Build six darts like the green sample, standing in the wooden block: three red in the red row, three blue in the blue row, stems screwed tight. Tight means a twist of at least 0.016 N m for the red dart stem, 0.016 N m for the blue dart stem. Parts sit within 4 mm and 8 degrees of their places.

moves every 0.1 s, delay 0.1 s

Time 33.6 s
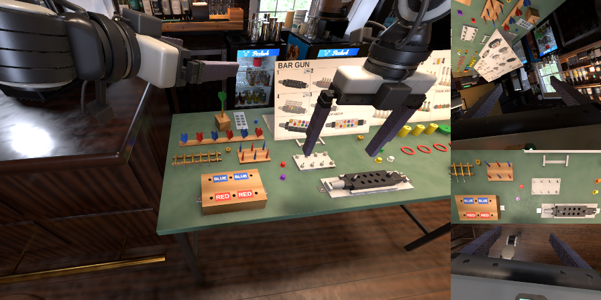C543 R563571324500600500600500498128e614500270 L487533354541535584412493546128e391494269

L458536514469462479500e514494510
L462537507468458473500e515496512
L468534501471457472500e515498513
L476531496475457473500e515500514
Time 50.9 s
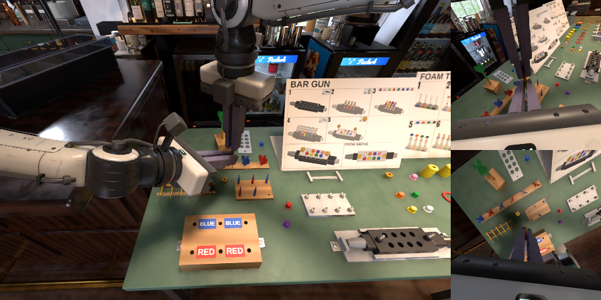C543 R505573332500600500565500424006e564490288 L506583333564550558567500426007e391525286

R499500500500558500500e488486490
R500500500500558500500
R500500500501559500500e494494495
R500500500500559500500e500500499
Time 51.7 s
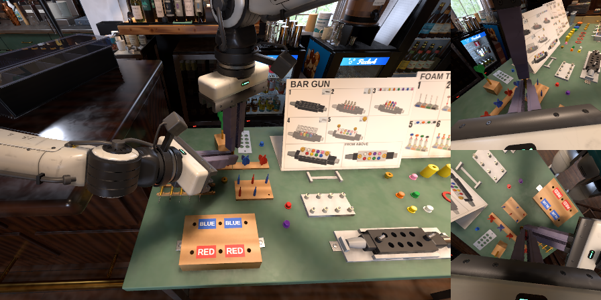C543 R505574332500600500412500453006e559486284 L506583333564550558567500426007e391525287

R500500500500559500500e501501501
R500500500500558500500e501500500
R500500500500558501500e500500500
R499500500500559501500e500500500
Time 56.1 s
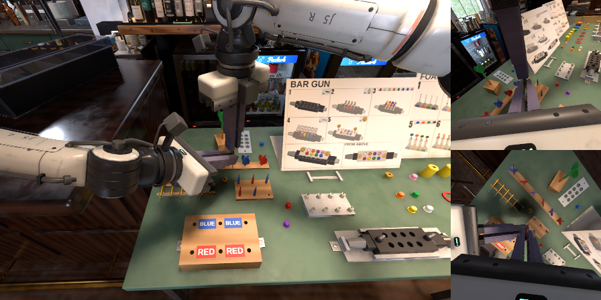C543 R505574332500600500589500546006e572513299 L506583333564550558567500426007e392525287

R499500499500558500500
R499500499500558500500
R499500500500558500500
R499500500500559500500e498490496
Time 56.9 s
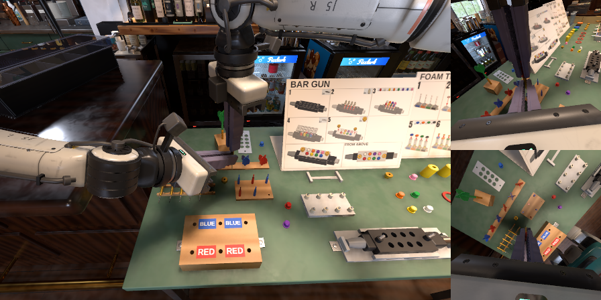C543 R505574332501600500527500404006e571505296 L506583333564550558567500426007e391525286

R499500500500559501500
R499500500500558500500
R499500500500558500500
R499500500500559500500e495487493
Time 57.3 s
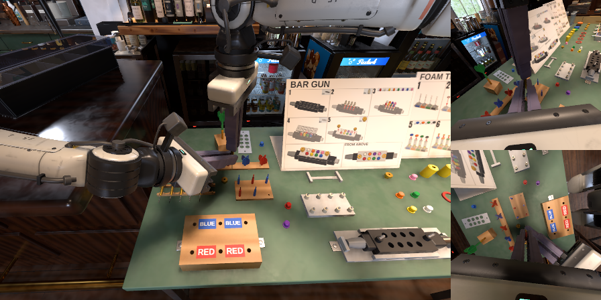C543 R505574332500600500441500419006e569501294 L506583333564550558567500426007e391525287

R499500500500559500500
R499500500501558500500
R500500501501558500500
R500500501500559500500
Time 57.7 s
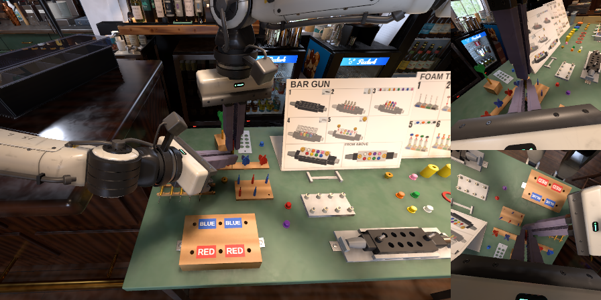C543 R505574332500600500400500495006e567495291 L506583333564550558567500426007e391525287

R500500501500559500500e491486491
R500500501500558500500
R500500500500558500500
R500500500500558500500
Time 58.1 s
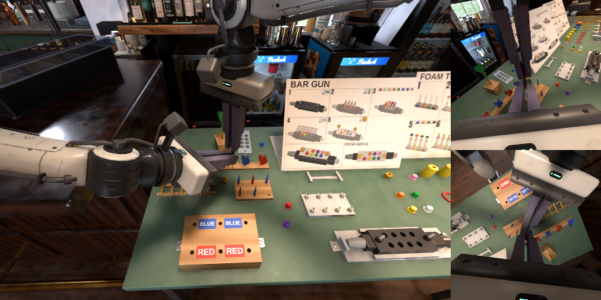C543 R505574332500600500426500567006e564491288 L506583333564550558567500426007e392525287

R500500500501554500500
R500500500500534500500
R500500500500512500500
hold
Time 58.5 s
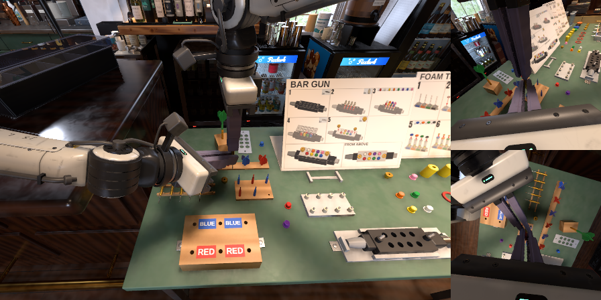C543 R505574332500600500492500600006e560486285 L506583333564550558567500426007e392525287

hold
R500500500500499500510
hold
hold
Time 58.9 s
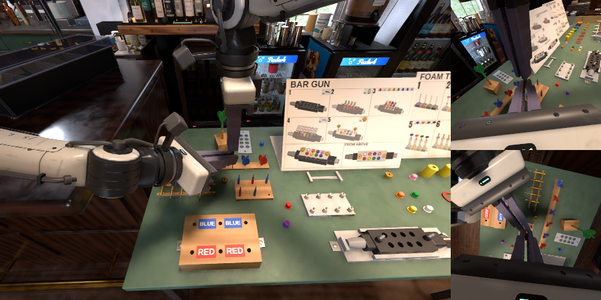C543 R505574332500600500491500600006e560486285 L506583333564550558567500426007e392525287

hold
R500500500500496500500
R500500500500476500500
R500500500500453500500e508508507
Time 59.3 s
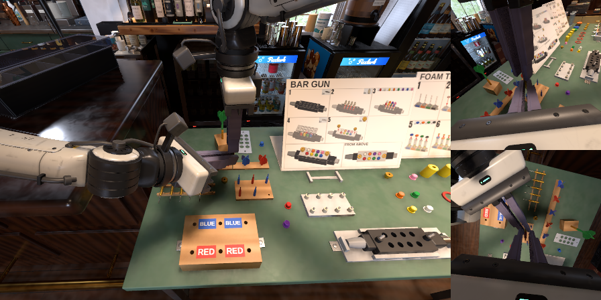C543 R505574332500600500484500599016e561487285 L506583333564550558567500425007e392525287

R500500500500443500500
R500500500500442500500
R500500500500442500500
R500500500500442500500
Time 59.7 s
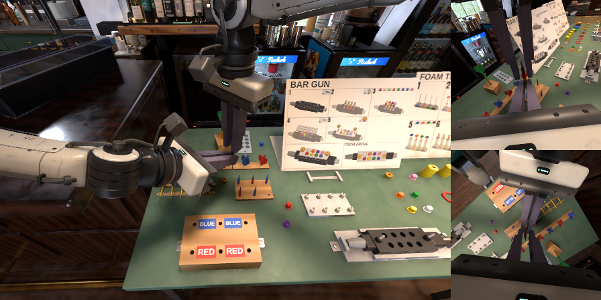C543 R505574332500600500415500553016e566493289 L506583333564550558567500425007e392525287

R500500500500441500500
R500500500500441500500e506511506
R500500500500442500500
R500501500500442500500
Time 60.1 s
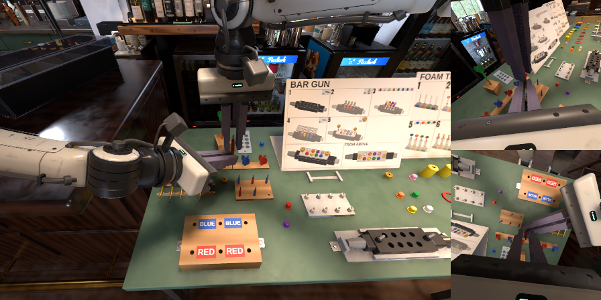C543 R505574332500600500406500466016e568498293 L506583333564550558567500426007e391525287

R500500501500442500500
R500500500500442500500e504510505
R500500500500441500500
R500500500500441500500
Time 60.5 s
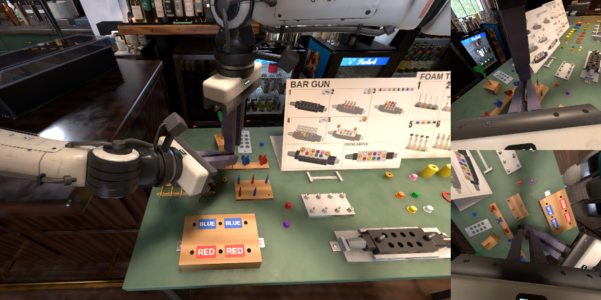C543 R505574332500600500467500406016e570503295 L506583333564550558567500425007e392525287

R500501500500442500500
R500501500500442500500e502508503
R500500500500441500500
R500500500500441500500
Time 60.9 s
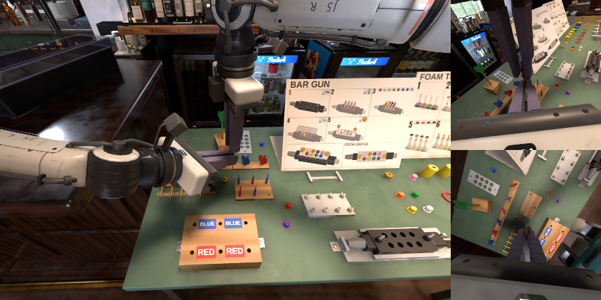C543 R505574332500600500553500415016e572508297 L506583333564550558567500426007e392525287

R500500500500442500500
R500500499500442500500
R500500500500442499500e500506502
R500500500500441499500
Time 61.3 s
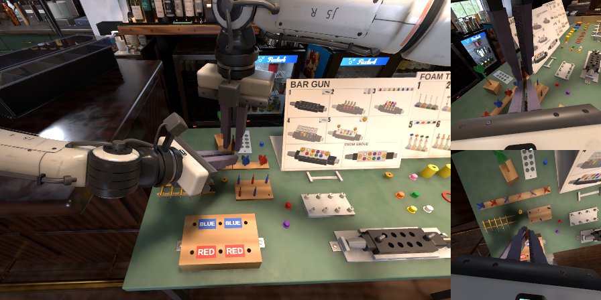C543 R505574332500600500599500488016e572512298 L506583333564550558567500425007e392525287

R499500500500441500500
R500501500500446500484
R501500500500467500500
R500500500500488500500
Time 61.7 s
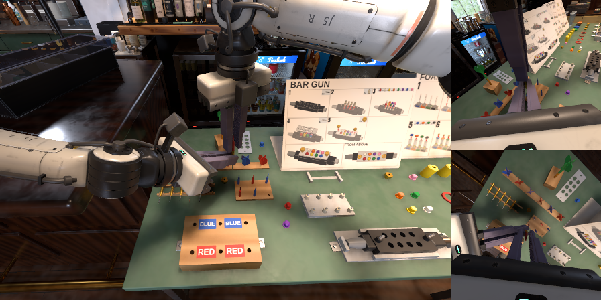C543 R505574332500600500576500565016e572515299 L506583333564550558567500426007e391526287

R500500500
R500500500500505500500
R500500500500525500500
R500500500500547500500e499491497
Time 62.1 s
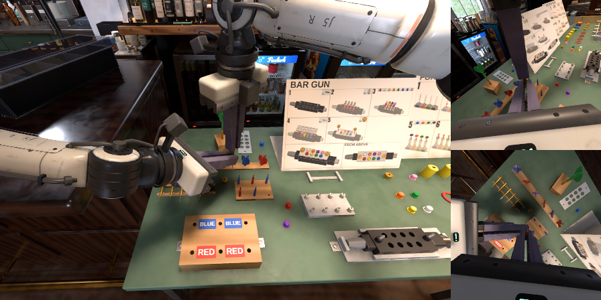C543 R505574332500600500578500562006e572515299 L506583333564550558567500426007e392526287

R500500500500557500500
R499500500500558500500
R499500500500558500500
R499500500500558500500
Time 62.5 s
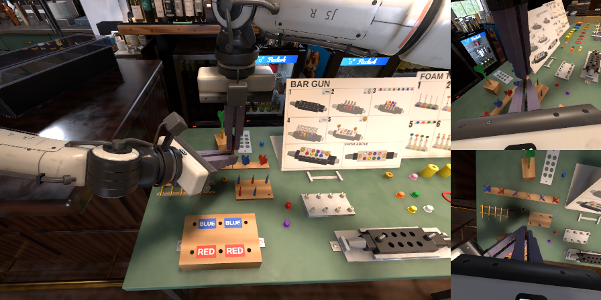C543 R505574332500600500598500482006e572511298 L506583333564550558567500426007e391525286

R499500499500559501500e499488496
R499500499500559501500
R499500500500558501500
R499500500500558501500
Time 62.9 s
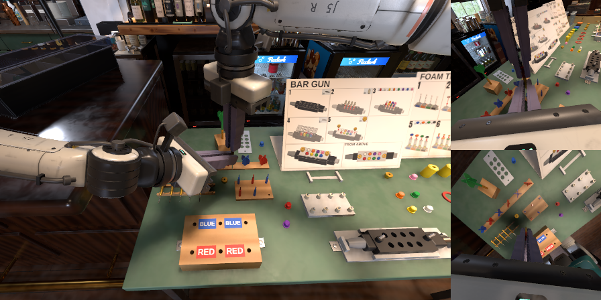C543 R505574332501600500547500412006e571506296 L506583333564550558567500426007e391525287

R499500500500558501500
R499500500500558501500e497488495
R499500500500559501500
R499500500500559500500
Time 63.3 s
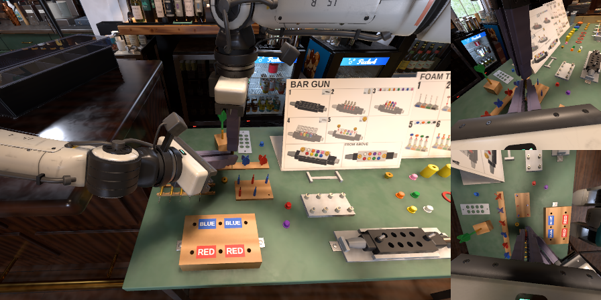C543 R505574332500600500461500408006e570502294 L506583333564550558567500426007e391525287

R499500500500558500500
R499500500500558501500
R500500500500558501500e495486493
R500500501500558500500
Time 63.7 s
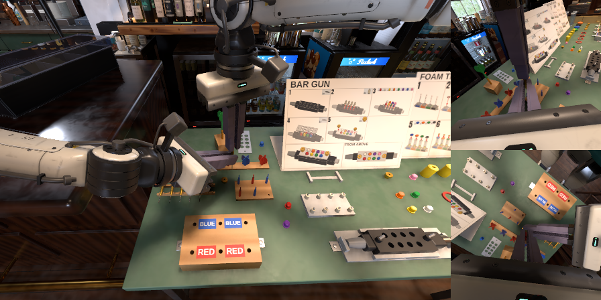C543 R505574332500600500404500473006e568497292 L506583333564550558567500426007e391525287

R499500501500559500500
R499500500500559500500
R500500500500558500500
R500500500500558500500
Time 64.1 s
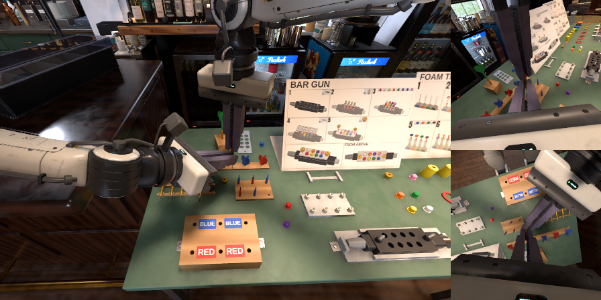C543 R505574332500600500419500558006e564492289 L506583333564550558567500426007e392525287

R500500501501558500500e487486489
R500500500500558500500
R500500500500558500500
R500500500500554500510
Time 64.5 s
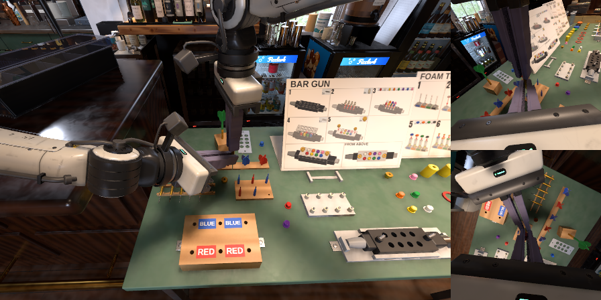C543 R505574332500600500483500599006e561487285 L506583333564550558567500426007e392525287

R500500500500534500500
hold
hold
R500500501500500500500
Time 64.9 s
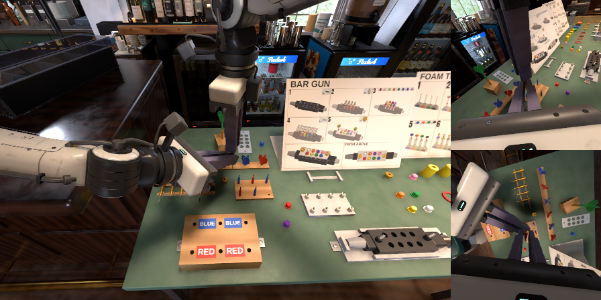C543 R505574332500600500535500594016e557484282 L506583332564550558567500425007e392525287

hold
hold
hold
R500500499500475500500
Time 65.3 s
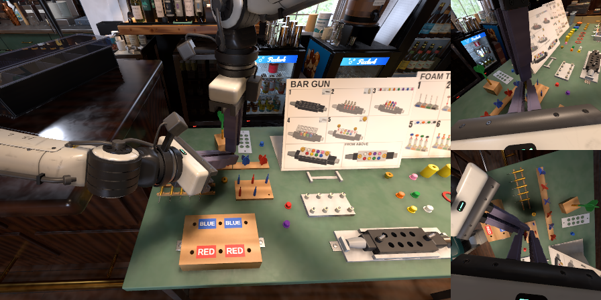C543 R505574332500600500535500594016e557484282 L506583333564550558567500425007e391525287

R500500499500450500500
R501500500500442500500
R500500501500442500500
R500500500500442500500e509511509
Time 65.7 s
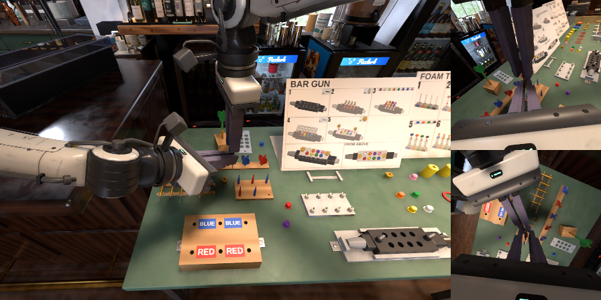C543 R505574332500600500455500589016e563489287 L506583333564550558567500426007e391525287

R500500500500442500500
R500500500501441500500
R500501500501441500500
R500501500500442500500
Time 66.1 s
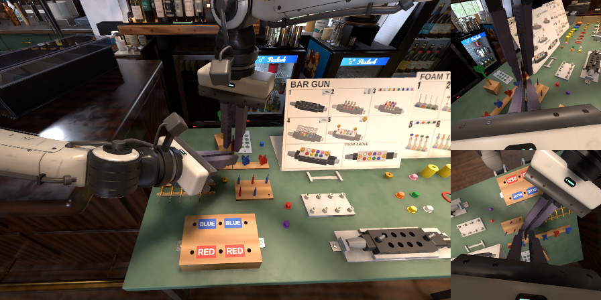C543 R505574332500600500402500521016e567495291 L506583333564550558567500426007e391525287

R500500500500442500500e505510506
R500500500500442500500
R500500500500442500500
R500500500500442500500
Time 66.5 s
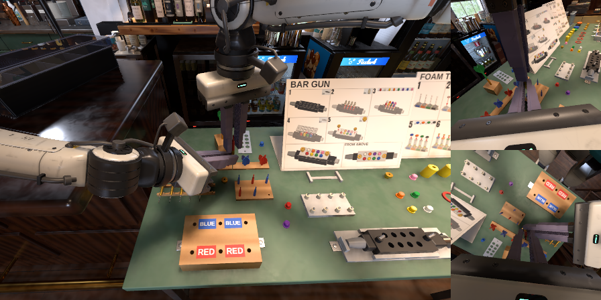C543 R505574332500600500422500437016e569500294 L506583333564550558567500426007e392525287

R500500500500442500500
R500500500500441500500
R500500500500441500500e502509504
R500500500500442500500
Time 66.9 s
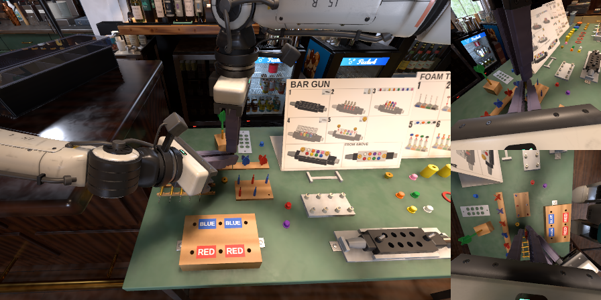C543 R505574332500600500501500400016e571505296 L506583333564550558567500426007e391525287

R500500500500442500500
R500500500500442500500
R500501500500442500500e500507503
R500501500500442499500
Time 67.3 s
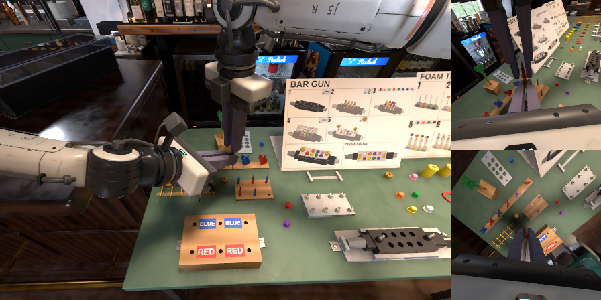C543 R505574332499600500578501438016e572509297 L506583333564550558567500426007e391525287

R499500500500441499500
R499500500500441500500
R500500500500442500500
R501500500500442500500
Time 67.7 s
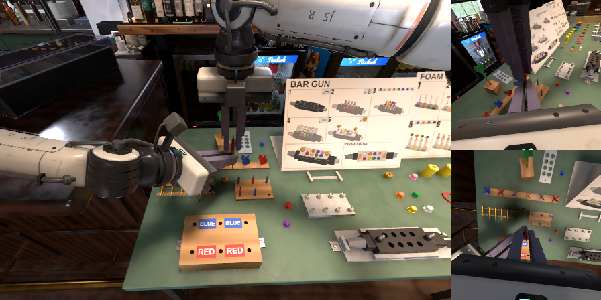C543 R505574332500600500598500522016e572513299 L506583333564550558567500425007e391525287

R500500500500446500484e501504501
R500500500500466500500
hold
hold
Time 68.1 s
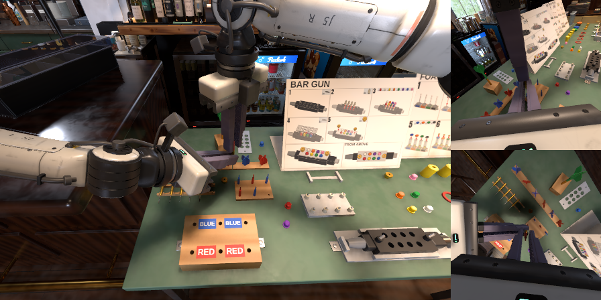C543 R505574332500600500573500568007e572515299 L506583333564550558567500426007e392525287

hold
R500500500500500500500
R500500500500504500500
R500500500500525500500
R500500499500547500500
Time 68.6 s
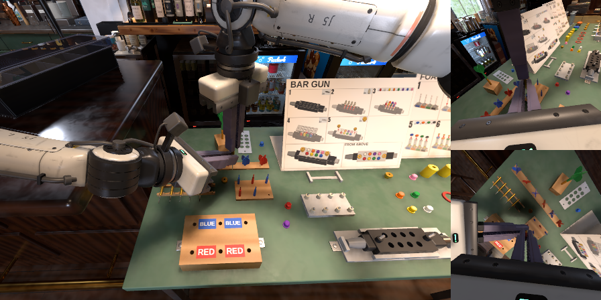C543 R505574332500600500579500562006e572514299 L506583333564550558567500426007e392525287

R500500499500556500500
R499500500500558500500
R499500500500558500500e499489496
R499500499500558501500
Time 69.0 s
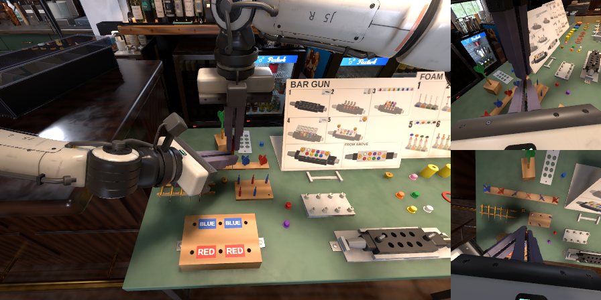C543 R505574332501600500598499482006e572511298 L506583333564550558567500426007e391525287

R499500499500558501500
R499500499499559501500
R499500500500559501500
R499500500500558501500e498489496
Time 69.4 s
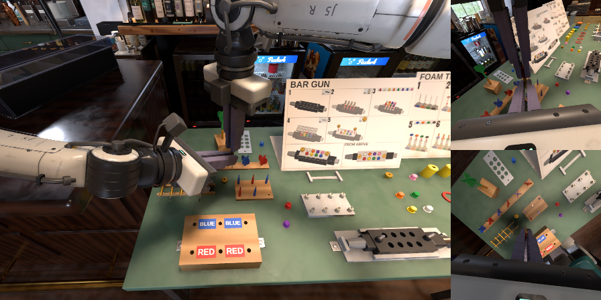C543 R505574332501600500557500418006e571508297 L506583333564550558567500426007e391525286

R499500500500558501500
R499500500500558501500
R499500500500559500500
R500500500500559500500e495487494
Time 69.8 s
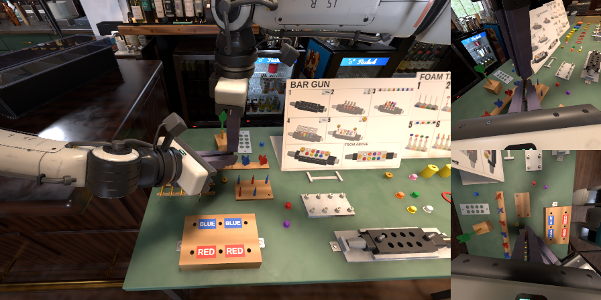C543 R505574332500600500461500408006e570503295 L506583333564550558567500426007e391525287

R500500500500559500500
R500500500500554500500 L500500500500500500518
R500500500500534500500
hold
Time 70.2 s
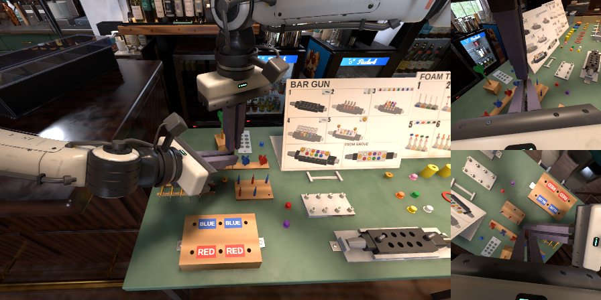C543 R505574332500600500406500465006e568498293 L506583332565550557566500425007e391525286

hold
R500500500500500500500
L498499498
L496499496
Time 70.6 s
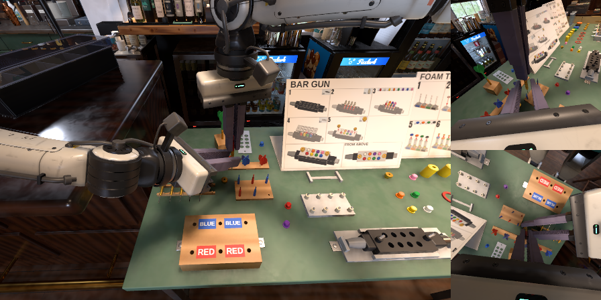C543 R505574332500600500405500470006e568498293 L506583332565550557567500425025e391525286

L492499493
L490498491
L490497491
L491498492
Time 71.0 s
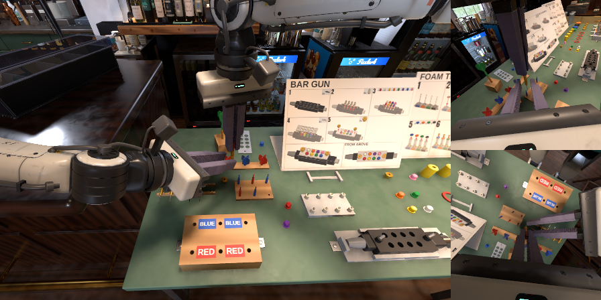C543 R505574332500600500405500470006e568498293 L502582329565550558567500425025e387525283

L495499495
hold
hold
R502498494 L497502503498497502492
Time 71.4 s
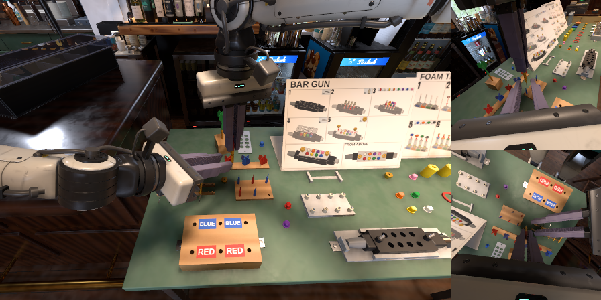C543 R505574332500600500405500470006e568498293 L500582327565550558567500425025e386525281

R503496486 L493504505496494505500
R505493475 L488508507492490508500
R507492464500499500500 L483512510488486511500
R509492456500493500500 L479514512484482513500
